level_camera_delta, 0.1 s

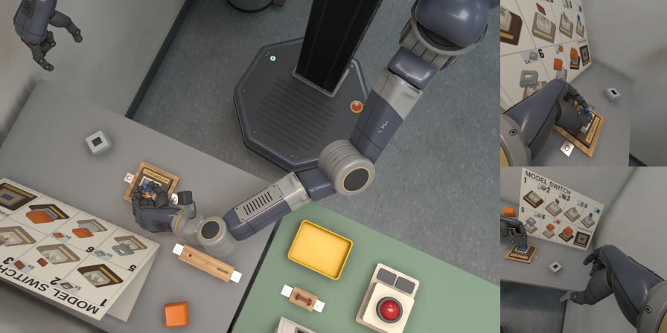R -377 915 403, 16 97 -18, -63 -4 -78, 45, tips 15 6 125, 15 87 126, 6 44 74, -9 41 66, -21 39 60. L -239 1104 149, -32 61 72, 92 2 39, 5, tips 16 -32 124, 16 -58 126, 6 -45 64, -10 -43 56, -22 -42 51. Base. Camera 1171, 0 98 18, 100 0 0

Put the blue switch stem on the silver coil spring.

R499543476488508489484t501517498i501485498m500500499r499500499l500500499 L501489500500500500512t499507500i499489499m500501503r500501504l500502504 B500500500
